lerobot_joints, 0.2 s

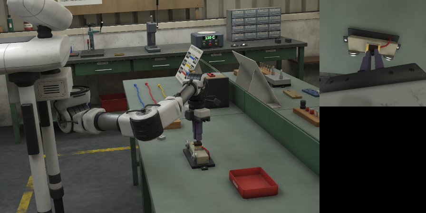R joints 52 94 -79 108 98 -100 -144, 707 19 93, -1 0 -100, 38 -93 0, 12. Torso joints 591. Base. Camera 387 -1581 675, 11 96 -27, 99 -12 -5
{"j1.pos": 51.8, "j2.pos": 93.8, "j3.pos": -78.5, "j4.pos": 108.4, "j5.pos": 97.6, "j6.pos": -100.0, "j7.pos": -144.5, "grip.pos": 10, "t1.pos": 591.0, "forward.pos": 0.0, "left.pos": 0.0, "turn_left.pos": 0.0}

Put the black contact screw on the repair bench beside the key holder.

{"j1.pos": 51.1, "j2.pos": 97.0, "j3.pos": -77.4, "j4.pos": 107.6, "j5.pos": 101.0, "j6.pos": -100.1, "j7.pos": -143.1, "grip.pos": 6, "t1.pos": 587.7, "forward.pos": -0.2, "left.pos": -0.1, "turn_left.pos": 0.0}
